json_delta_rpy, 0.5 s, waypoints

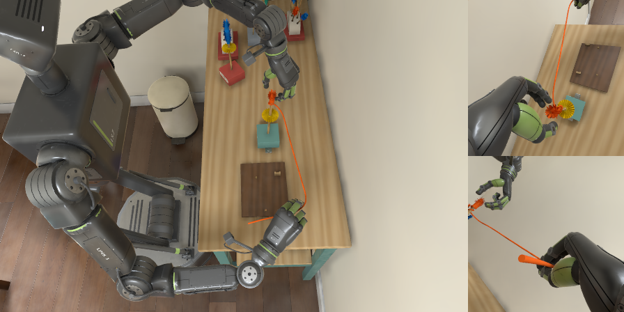R 583 -202 194, 59 67 -44, 29 33 90, 0, tips 15 43 124, 23 49 125, 6 48 125, -10 43 56, -22 42 51. L 541 126 289, -28 22 -93, -73 58 36, 34, tips 15 -22 124, 23 -72 126, 6 -71 125, -10 -41 66, -22 -39 59. Base. Camera 471 -515 1056, -6 48 -87, 100 -2 -8

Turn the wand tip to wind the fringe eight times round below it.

{"right": {"position": {"x": -0.1, "y": 0.5, "z": -1.5}, "thumb": {"thumb_x": 2.2, "thumb_y": 14.8, "thumb_z": -6.2}, "index": {"index_x": -2.0, "index_y": -7.9, "index_z": -3.3}, "middle": {"middle_x": -0.6, "middle_y": -7.4, "middle_z": -4.0}, "ring": {"ring_x": -0.1, "ring_y": 0.1, "ring_z": 0.3}, "little": {"little_x": 0.3, "little_y": 0.0, "little_z": -0.1}}, "left": {"position": {"x": -0.7, "y": -0.5, "z": -7.9}, "rotation": {"roll": -0.8, "pitch": -0.4, "yaw": -55.3}, "grip": 0.26, "thumb": {"thumb_x": 0.1, "thumb_y": -5.5, "thumb_z": 0.3}, "index": {"index_x": 0.0, "index_y": 6.8, "index_z": -0.6}, "middle": {"middle_x": 0.0, "middle_y": 5.6, "middle_z": 0.4}, "ring": {"ring_x": 0.0, "ring_y": 0.0, "ring_z": -0.4}, "little": {"little_x": 0.2, "little_y": 0.0, "little_z": -0.3}}, "base": {"forward": 0.0, "left": -0.2, "turn_left": 0.0}}
